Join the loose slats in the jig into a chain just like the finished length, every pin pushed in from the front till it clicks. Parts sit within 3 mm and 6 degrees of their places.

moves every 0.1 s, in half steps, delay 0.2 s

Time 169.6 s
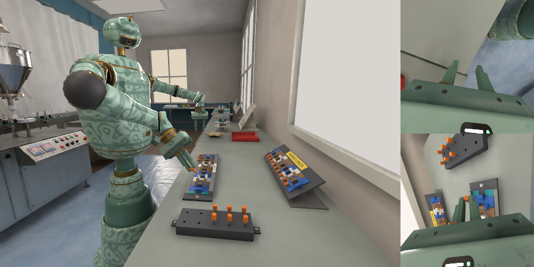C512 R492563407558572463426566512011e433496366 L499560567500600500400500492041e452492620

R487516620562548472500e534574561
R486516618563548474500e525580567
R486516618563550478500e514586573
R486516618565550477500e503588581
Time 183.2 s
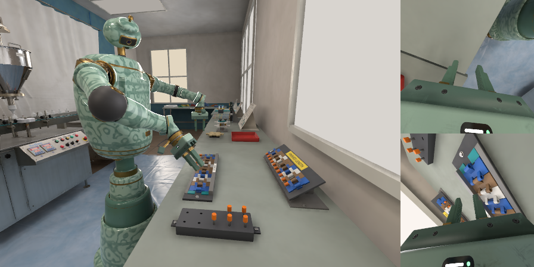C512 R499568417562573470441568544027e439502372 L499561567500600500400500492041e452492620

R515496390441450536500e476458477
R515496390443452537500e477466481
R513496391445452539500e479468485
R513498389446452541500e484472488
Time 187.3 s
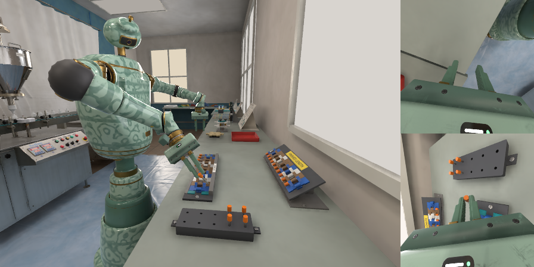C512 R498562391557573461420560495011e427490363 L499560567500600500400500492041e452492620

R471520612568556467500e529558532
R471518612568554469500e526562536
R471516612571554473500e521570543
R469518612571554475500e514580548
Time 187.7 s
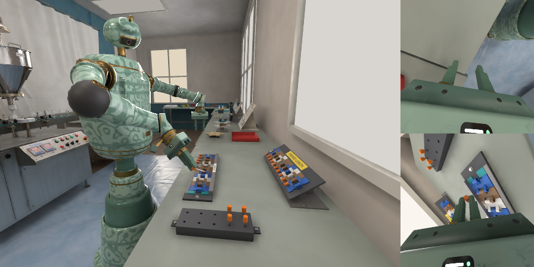C512 R492566415562573471447566553011e433501368 L499560567500600500400500492041e452492620

R469520610572556479500e507586556
R473522610572554480500e498590563
R480540600560544484500e492584566
R489558585545532489500e492570562
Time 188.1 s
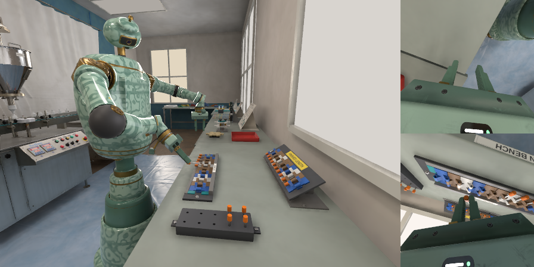C512 R486569438567572482487535593011e437518379 L499560567500600500400500492041e452492620

R498560551527518494500e496540541
R505552519e501514518
R506532501
hold
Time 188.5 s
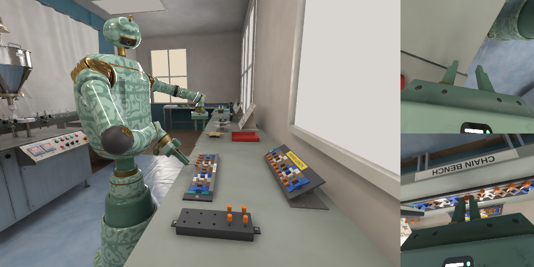C512 R484579456570571489514502599011e435532391 L499560567500600500400500492041e452492620

hold
hold
R504502497
R510502496
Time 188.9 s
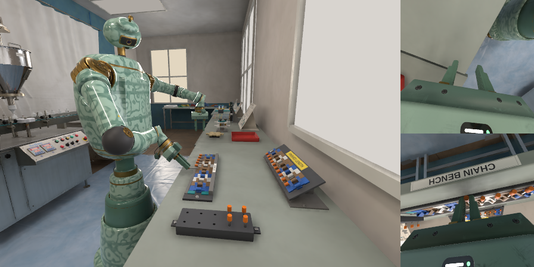C512 R485583456570571490514501599011e435532391 L499560567500600500400500492041e452492620

R514502498
R516502497
R516502497
R518502497
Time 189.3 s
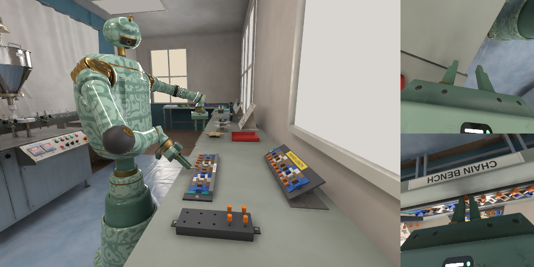C512 R487583456570571490514501599011e436532391 L499560567500600500400500492041e452492620

R518502499
R520502499
R520502499
R518502497
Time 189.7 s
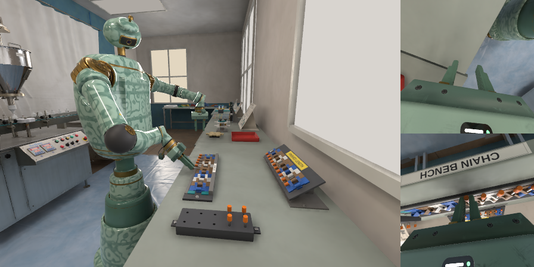C512 R490583455570571490514501599011e438531392 L499560567500600500400500492041e452492620

R514502498
hold
hold
hold
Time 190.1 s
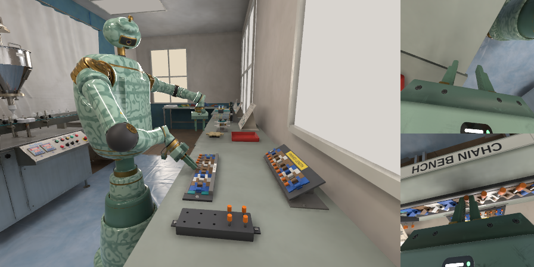C512 R493583455569571490514501599011e439530392 L498560567500600500400500492041e452492620

R506502497500500498516
Re506494499
R502504500500500500500
hold
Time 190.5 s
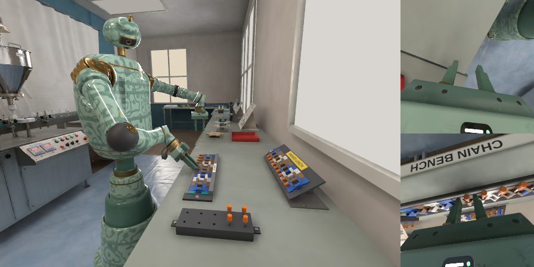C512 R494583455570571490514501599027e439530392 L499560567500600500400500492041e452492620

R496484499498498500500
R491454493496496501500
R495436470481486505500e508466472
R507442440455468509500e517440457
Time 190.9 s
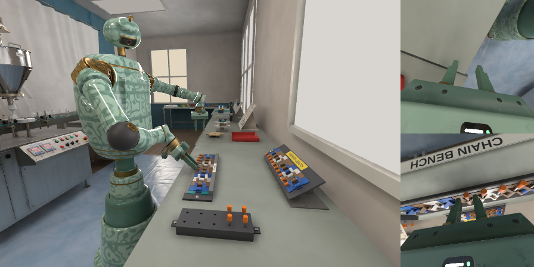C512 R494580454570571490513502599027e440529392 L499560567500600500400500492041e452492620

R521460414437454514500e518422449
R527482401430448519500e510420448
R530494396428446521500e505422453
R530498398429446525500
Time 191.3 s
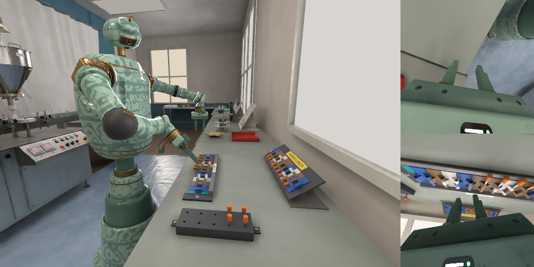C512 R496569441567572483487534593027e442518383 L499560567500600500400500492041e452492620

R530498398431446527500
R532496398432446529500
R530496398432446531500
R530498398435446535500e495446481
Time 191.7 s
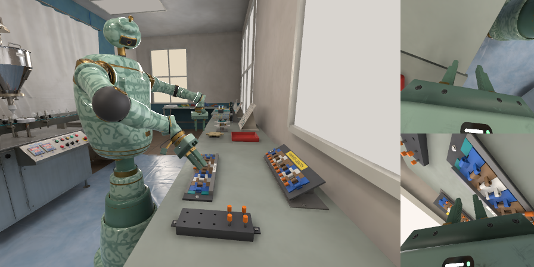C512 R502569419562573472447566554027e442503374 L499560567500600500400500492041e452492620

R530498398435444537500e496448485
R530496398435444539500
R529496400438446542500
R529496400440446544500
